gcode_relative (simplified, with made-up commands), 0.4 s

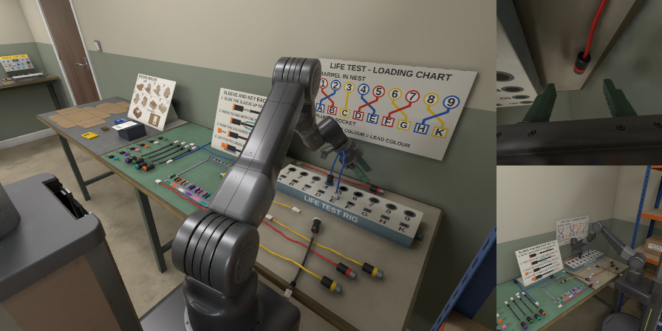R 760 -52 77, 21 -68 -71, 97 24 6, 63. Base. Camera -144 -256 605, 65 56 -51, 64 -76 -2

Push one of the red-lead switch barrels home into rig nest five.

G91 G1 X-1.8 Y-4.0 Z-8.0 A0.2 B-0.3 C-6.8 S78.9
